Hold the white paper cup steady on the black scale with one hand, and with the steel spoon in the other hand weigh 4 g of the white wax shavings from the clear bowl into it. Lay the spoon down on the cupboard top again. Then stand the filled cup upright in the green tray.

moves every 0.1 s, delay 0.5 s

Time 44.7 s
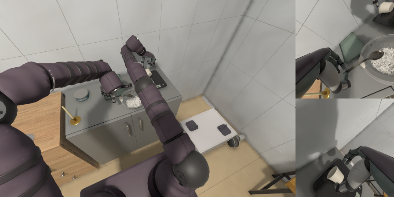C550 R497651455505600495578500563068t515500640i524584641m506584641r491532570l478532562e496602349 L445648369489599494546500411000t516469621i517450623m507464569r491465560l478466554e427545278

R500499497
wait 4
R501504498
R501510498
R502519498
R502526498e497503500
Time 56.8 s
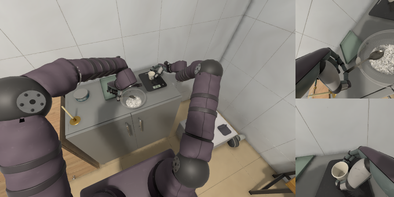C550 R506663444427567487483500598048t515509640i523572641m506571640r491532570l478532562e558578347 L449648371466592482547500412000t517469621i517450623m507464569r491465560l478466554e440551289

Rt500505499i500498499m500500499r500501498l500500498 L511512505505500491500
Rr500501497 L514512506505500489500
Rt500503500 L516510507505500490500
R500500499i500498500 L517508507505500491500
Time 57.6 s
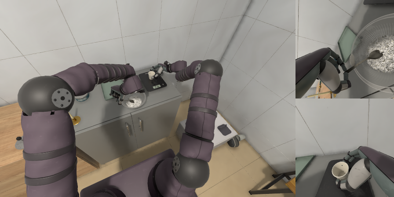C550 R506663444427567487483500598042t515511639i524568640m506567640r491533568l478532561e558578347 L451658372463591480547500412000t517469621i517450623m507464569r491465560l478466554e443556294

L502498500510500482500
R499499499 L500495499511500479500
L498493498512500478500
L496492498512500478500
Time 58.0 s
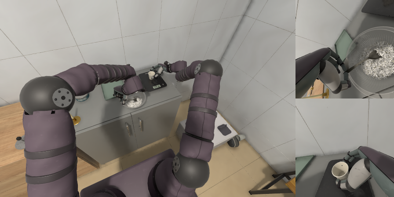C550 R506663444427567487483500598042t515511640i524568641m506567640r491533567l478532560e558579347 L456660375470594484547500412000t517469621i517450623m507464569r491465560l478466554e442556295

L498493501511499479500
L501494507509498482500
L509490520507496487500
L516486533505494492500
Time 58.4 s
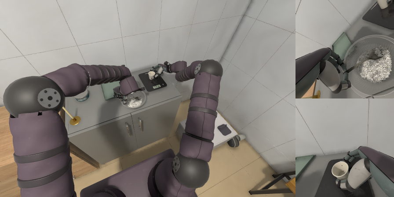C550 R506664444427567487483500598041t515511640i524567641m506567640r491533567l478532560e558579347 L458660376488599494547500412000t517469621i517450623m507464569r491465560l478466554e435553290

L523484543503493495500
L526486548502492497500e521522529
Rm500499500 L527490551502491497500e526527533
L528493552502491498500
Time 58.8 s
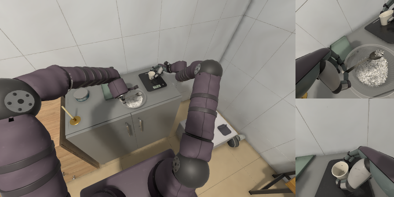C550 R506664444427567487483500598041t515511640i524567641m506567640r491533567l478532560e558579347 L459659377509599505548500412000t517469621i517450623m507464569r491465560l478466554e429551286

L529495552502491498500
L529497552502491498500
L529500552502492498500
L528503551502492498500
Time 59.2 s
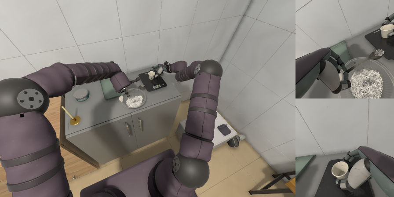C550 R506664444427567487483500598041t515511640i524567641m506567640r491533567l478532560e558579347 L465654391514599510555500416000t517469621i517450623m507464569r491465560l478466554e433557294

L525504545502493498500
L520504536502494499500
L513502523502496499500
L507501511
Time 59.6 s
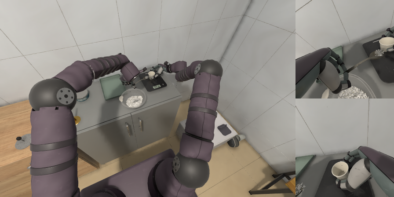C550 R506664444427567487483500598041t515511640i524567641m506566640r491533567l478532560e558579347 L474653408515598512562500422000t517469621i517450623m507464569r491465560l478466554e442568305

hold
hold
hold
hold
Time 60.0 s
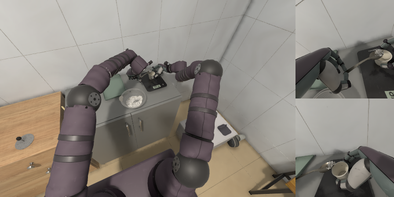C550 R506664444427567487483500598041t515511640i524567641m506566640r491533567l478532560e558579347 L481654422516598514568500427000t517469621i517450623m507464569r491465560l478466554e451583313

hold
L498497501501502502500
L497495503501504506500
L495493506502509510500
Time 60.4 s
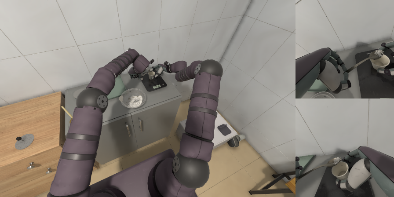C550 R506664444427567487483500598041t515511640i524567641m506566640r491533567l478532560e558579347 L483655424516598515569500427000t517469621i517450623m507464569r491465560l478466554e452584313

L493491509503512515500
L492489511504515517500
L493487512505516519500
L495486513505516519500
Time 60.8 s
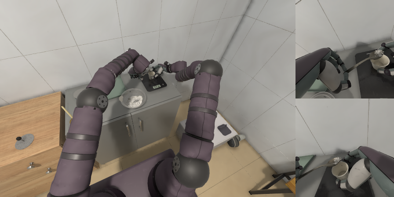C550 R506664444427567487483500598041t515511640i524567641m506566640r491533567l478532560e558579347 L482655424515598516568501427000t517469621i517450623m507464569r491465560l478466554e453585313

L496486513505516519500
L496486513505516519500
L498486513505516519500
L500485513505517519500
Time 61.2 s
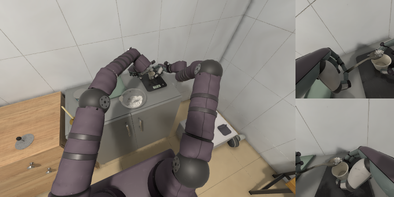C550 R506664444427567487483500598041t515511640i524567641m506566640r491533567l478532560e558579347 L480652427502599517558513419000t517469621i517450623m507464569r491465560l478466554e455585313

L501485512505517519500
L502485512505517520500
L503485512505516519500
L506485512504516519500
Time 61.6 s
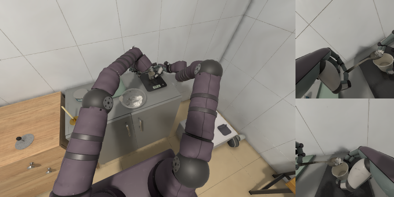C550 R506664444427567487483500598041t515511640i524567641m506566640r491533567l478532560e558579347 L477648432486596523539526412000t517469621i517450623m507464569r491465560l478466554e457585313

L507485511504516519500
L508485511505516519500
L509486510505517519500
L510487509505517519500
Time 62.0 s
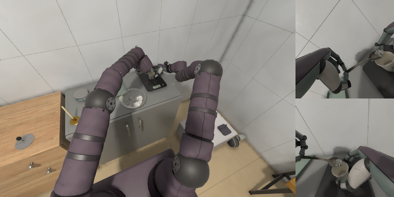C550 R506664444427567487483500598041t515511640i524567641m506566640r491533567l478532560e558579347 L477644437471591531516536408000t517469621i517450623m507464569r491465560l478466554e460585313

L512487508505517519500
L513488507505516519500
L513488506504515518500
L510491505503512515500
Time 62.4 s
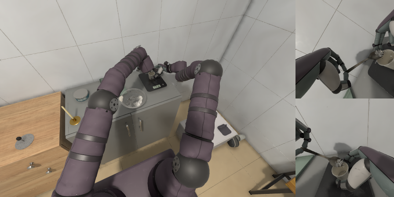C550 R506664444427567487483500598041t515511640i524567641m506566640r491533567l478532560e558579347 L479639441459582540492541409000t517469621i517450623m507464569r491465560l478466554e462586313

L508493503502509510500
L504494499
L499494494500501502500e503493497
L490491482498496500500
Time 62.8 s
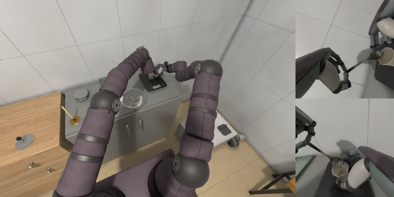C550 R506664444427567487483500598041t515511640i524567641m506566640r491533567l478532560e558579347 L482635445452570552468541415000t517469621i517450623m507464569r491465560l478466554e464586312

L482488470495492498500
L473491456493488496500
L469496446491485495500
L466501440490484495500
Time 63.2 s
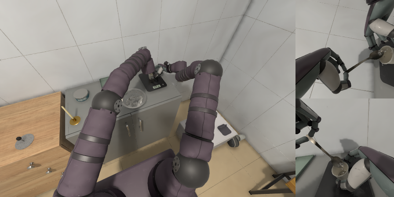C550 R506664444427567487483500598041t515511640i524567641m506566640r491533567l478532560e558579347 L484633447449564558456538419000t517469621i517450623m507464569r491465560l478466554e465585312

L465504438490483495500
L464505437490483495500
L464506436489483495500e484467474
L464506435489483495500
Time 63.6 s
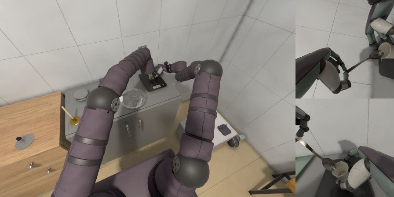C550 R506664444427567487483500598041t515511640i524567641m506566640r491533567l478532560e558579347 L479630438446567551463535414000t517469621i517450623m507464569r491465560l478466554e463573306

L465506435489482495500
L465506435489482495500
L466508436489482495500
L468513438489483494500
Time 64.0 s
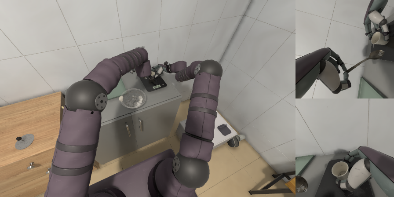C550 R506664444427567487483500598041t515511640i524567641m506566640r491533567l478532560e558579347 L469632419443575535480528406000t517469621i517450623m507464569r491465560l478466554e458560297

L470521442489483494500
L474531448489483495500
L478539454490484495500
L484541465492487496500
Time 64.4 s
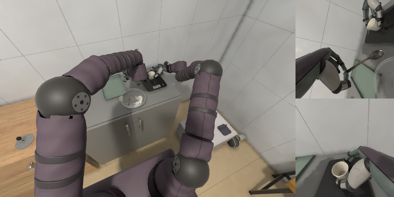C550 R506664444427567487483500598041t515511640i524567641m506566640r491533567l478532560e558579347 L458634398443581516498518402000t517469621i517450623m507464569r491465560l478466554e452551289

L488537475494491497500
L493529486
L497520492e506506508
L499511497499499500500t500498499i501504497
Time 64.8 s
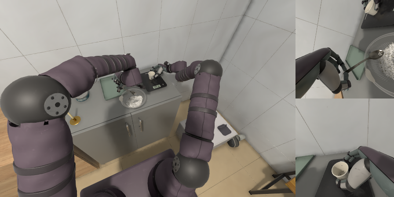C550 R506664444427567487483500598041t515511640i524567641m506566640r491533567l478532560e558579347 L450641380447585498516507402000t517469621i517450623m507464569r491465560l478466554e447548285

L500505498
hold
hold
hold
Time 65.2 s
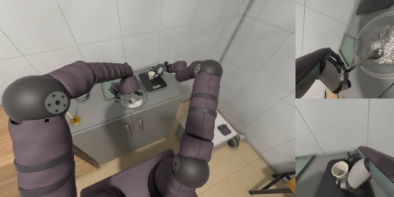C550 R506664444427567487483500598041t515511640i524567641m506566640r491533567l478532560e558579347 L447653372450586487526501403000t517469621i517450623m507464569r491465560l478466554e447550288

hold
hold
hold
L502501500501500498500
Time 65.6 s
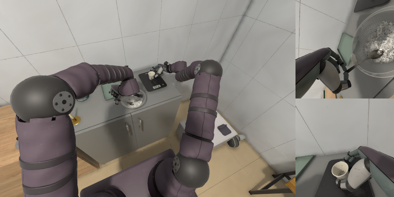C550 R506664444427567487483500598041t515511640i524567641m506566640r491533567l478532560e558579347 L447655372450586486526500403000t517469621i518450623m507464569r491465560l478466554e448550288

L505504502502500495500
L510508504503500491500
L513510505503500488500
L516510505503500488500
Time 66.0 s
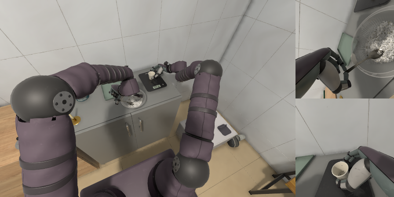C550 R506664444427567487483500598041t515511640i524567641m506566640r491533567l478532560e558579347 L447655372450586486526500403000t517469621i518450623m507464569r491465560l478466554e448550288

L517508504503500490500
L516506503503500491500
L513504501503500491500
L509502499503501486500
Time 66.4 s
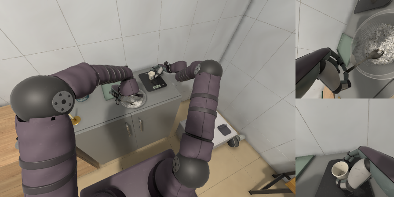C550 R506664444427567487483500598041t515511640i524567641m506566640r491533567l478532560e558579347 L449657373455588488526500404000t517469621i518450623m507464569r491465560l478466554e447551289

L505500497505500482500
L501496496506500477500
L499494495506500475500
L496493496506500474500
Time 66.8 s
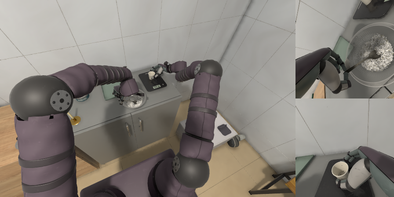C550 R506664444427567487483500598040t515511640i524567641m506566640r491533567l478532560e558579347 L454660375465593491526500404000t517469621i518450622m507464569r491465560l478466554e446551290

L495495498506500475500
L498494506506497478500
L504492516506495482500
L512488529504491488500
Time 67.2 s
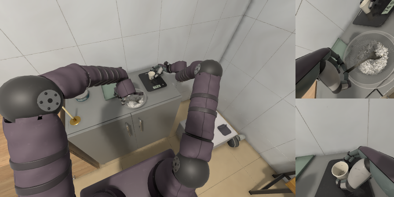C550 R506664444427567487483500598040t515511640i524567641m506566640r491533567l478532560e558579347 L457660375483598496526500403000t517469621i518450622m507464569r491465560l478466554e438549286

L519485539503488493500e515512520
L523485546502485496500
L526488549502484497500
L527491551502484498500
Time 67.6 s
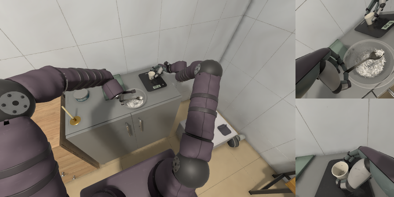C550 R506664444427567487483500598041t515511640i524567641m506566640r491533567l478532560e558579347 L458659375508600502527500404000t517469621i518450622m507464569r491465560l478466554e428549283

L528494552502485498500
L529496552502485498500
L529498551502485498500
L530500551502485498500
